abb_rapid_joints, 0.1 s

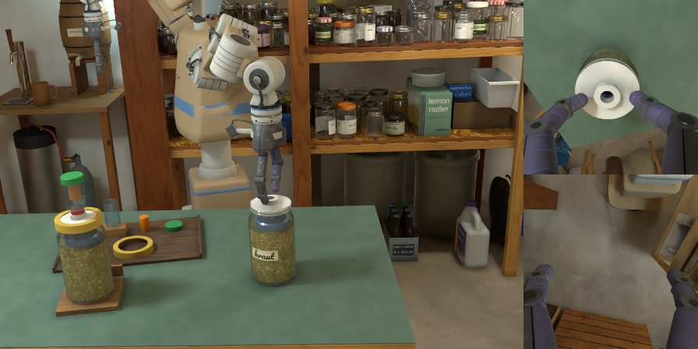R joints 154 23 -123 104 -74 53 72, 340 -225 298, 0 0 -100, 0 100 0, 126, tips 0 -74 146, 0 74 147. L joints 14 120 -74 42 -71 61 89, -13 781 191, 0 1 -100, -52 -86 -1, 47, tips 0 29 146, 0 -34 146. Torso joints 474. Base. Camera 224 1935 668, -18 -92 -35, -98 20 -5
T_ROB_R: MoveAbsJ [154.3,23.1,-123.3,104.4,-73.7,53.3,72.0], vmax, fine, tool0;
T_ROB_R: g_MoveTo 126.1;
T_ROB_R: Set_thumb [0.0,-74.4,146.1];
T_ROB_R: Set_index [0.0,73.6,146.7];
T_ROB_L: MoveAbsJ [14.4,119.6,-74.0,42.1,-70.6,61.5,89.2], vmax, fine, tool0;
T_ROB_L: g_MoveTo 47.0;
T_ROB_L: Set_thumb [0.0,29.5,146.0];
T_ROB_L: Set_index [0.0,-34.1,146.5];
Set_torso [473.7];
Set_base [0.0,0.0,0.0];

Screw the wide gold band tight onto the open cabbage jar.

T_ROB_R: MoveAbsJ [154.2,23.2,-123.2,104.5,-73.6,53.2,72.1], vmax, fine, tool0;
T_ROB_L: MoveAbsJ [15.5,122.8,-71.4,48.3,-69.8,58.4,93.3], vmax, fine, tool0;
T_ROB_L: g_MoveTo 104.0;
T_ROB_L: Set_thumb [0.0,60.2,146.0];
T_ROB_L: Set_index [0.0,-62.6,146.5];
